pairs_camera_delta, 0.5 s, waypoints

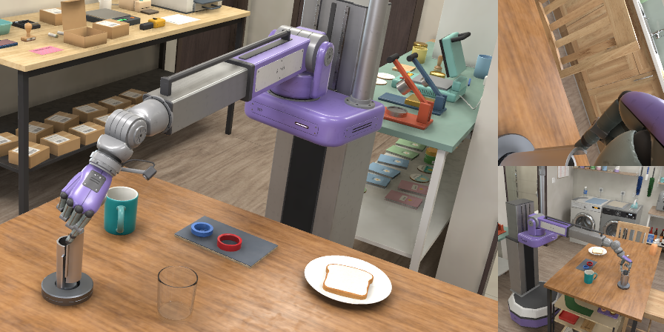R -346 132 1428, -49 77 40, -12 40 -91, 22, tips 15 14 122, 16 69 123, 7 33 70, -8 29 64, -17 31 57. Base. Camera 868, 12 -91 -39

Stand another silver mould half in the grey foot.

position x=-4 y=+7 z=+0 rotation rx=+0.4 ry=+1.0 rz=-0.9 grip=-15 thumb thumb_x=+1 thumb_y=+16 thumb_z=-3 index index_x=+2 index_y=-16 index_z=-3 middle middle_x=+0 middle_y=+0 middle_z=+0 ring ring_x=+0 ring_y=+0 ring_z=-1 little little_x=+1 little_y=+0 little_z=+1
